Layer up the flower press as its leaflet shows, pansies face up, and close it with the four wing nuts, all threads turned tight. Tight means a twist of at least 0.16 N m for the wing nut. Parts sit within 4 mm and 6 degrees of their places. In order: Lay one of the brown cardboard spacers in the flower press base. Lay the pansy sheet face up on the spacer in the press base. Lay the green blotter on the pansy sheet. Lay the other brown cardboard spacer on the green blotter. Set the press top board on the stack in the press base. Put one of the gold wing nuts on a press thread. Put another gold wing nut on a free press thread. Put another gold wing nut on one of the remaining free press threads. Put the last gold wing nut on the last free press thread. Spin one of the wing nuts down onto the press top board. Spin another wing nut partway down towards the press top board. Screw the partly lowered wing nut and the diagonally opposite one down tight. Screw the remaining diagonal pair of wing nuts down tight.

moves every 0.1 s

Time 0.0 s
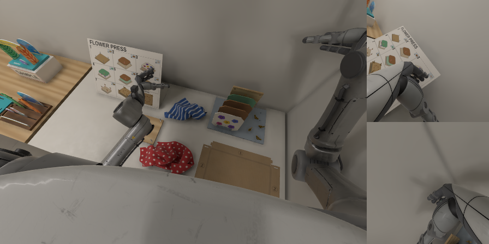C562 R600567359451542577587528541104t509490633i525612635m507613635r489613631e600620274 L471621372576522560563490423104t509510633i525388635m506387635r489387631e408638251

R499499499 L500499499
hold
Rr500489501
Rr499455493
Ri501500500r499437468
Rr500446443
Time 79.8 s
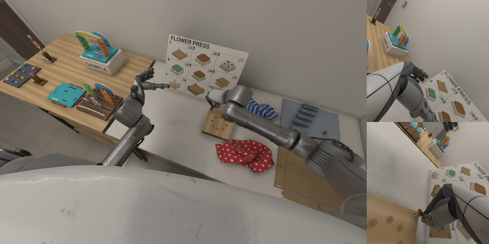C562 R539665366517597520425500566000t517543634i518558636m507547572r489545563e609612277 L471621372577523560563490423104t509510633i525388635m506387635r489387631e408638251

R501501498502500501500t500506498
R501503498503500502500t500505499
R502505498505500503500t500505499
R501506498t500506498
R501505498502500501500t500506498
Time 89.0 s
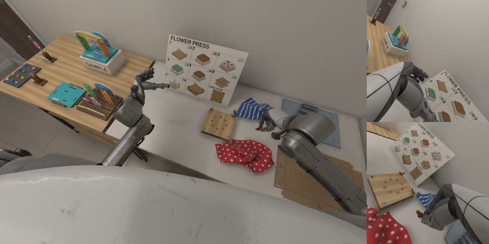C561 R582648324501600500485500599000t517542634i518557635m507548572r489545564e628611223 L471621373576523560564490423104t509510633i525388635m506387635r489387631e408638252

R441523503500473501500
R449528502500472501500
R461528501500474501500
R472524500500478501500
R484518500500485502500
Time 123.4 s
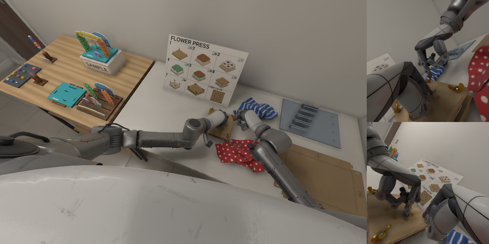C561 R565665344477587543473452583000t523548587i519551634m507547580r489543572e608628220 L551672342544587523431549447000t523452587i518446635m507453580r489457572e427628303

R509499530
R506499519
R503500508
hold
hold
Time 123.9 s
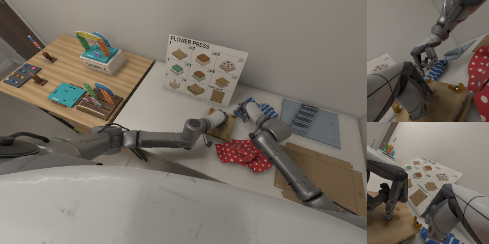C561 R569665355477587543473452583000t523548587i519551634m507547580r489543572e610627229 L551672342544587523431549447000t523452587i518446635m507453580r489457572e427628303

hold
hold
R499503500
R499506500
R500510500
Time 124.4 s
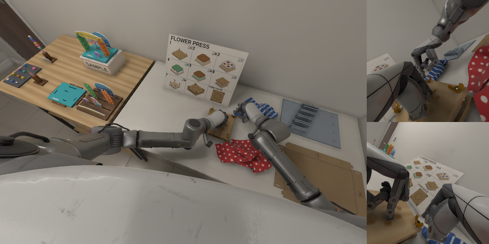C561 R568667355477587543473451583000t523548587i519551634m507547580r489543572e609627229 L551672342544587523431549447000t523452587i518446635m507453580r489457572e427628303

R501512499
R503508496
R505502492
R505500489
R502500487
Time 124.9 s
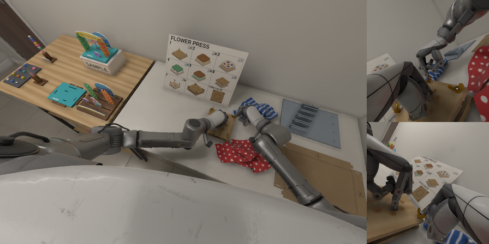C561 R570670352477587543474451583000t523548587i519553635m507547580r489543572e610627227 L551672342544587523431549447000t523452587i518446635m507453580r489457572e427628303

R496500488
R492500490i500497499
R488500494
R485500497
R485501503
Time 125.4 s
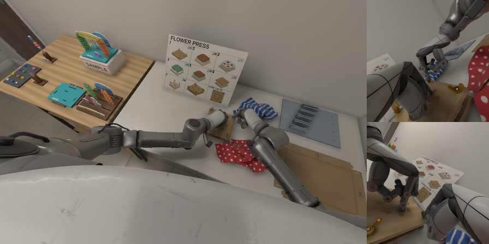C561 R567669349477587544474451583000t523548587i518556636m507547580r489543572e606629223 L551672342544587523431549447000t523452587i518446635m507453580r489457572e426628303

R486501507i501495498
R488501510i501495498
R489502512i501495498
R494503512
R499503511 Li499494501
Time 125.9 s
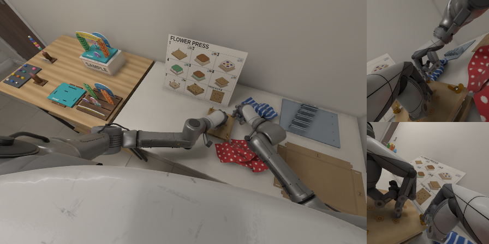C561 R565669355477587544473451583000t523548587i521540629m507547580r489543572e605630228 L551672342544587523431549447000t523452587i518446635m507453580r489457572e426628303

R504504507i499506503 Li499494501
R509504503
R511504498i498509504
R510502492i499506502
R506500488i499506502 Li499495501
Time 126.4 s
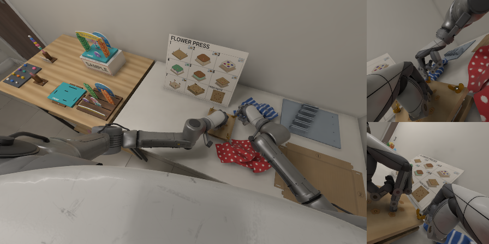C561 R570670353477587543473452583000t523548587i519552634m507547580r489543572e609627228 L551672342544587523431549447000t523452587i518446635m507453580r489457572e426628303

R501499487i499503501 Li499495501
R495500488i499502501
R491500490
R488500494i500497499
R486500498i501495498
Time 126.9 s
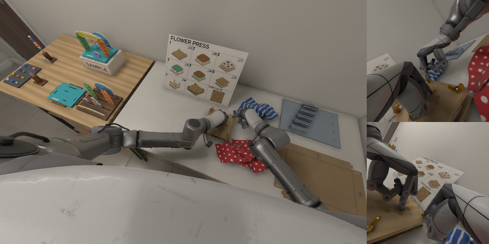C561 R567670349477587544474451583000t523548587i517559636m507547580r489543572e607628223 L551672342544587523431549447000t523452587i518446635m507453580r489457572e426628303

R486501503i501494498
R486502506i501493498
R493501510i501492497
R499500513i500499500
R504500512
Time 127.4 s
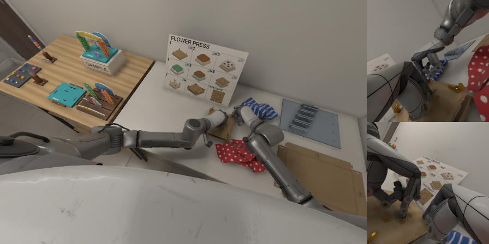C561 R564670354477587543473452583000t522547587i519549634m507547580r489543572e604630227 L551672342544587523431549447000t523452587i518445635m507453580r489457572e427628303

R508499510 Li499496501
R511499505i500502501
R512500500
R512500496i500502501 Li499497500
R511500492 Li500498500
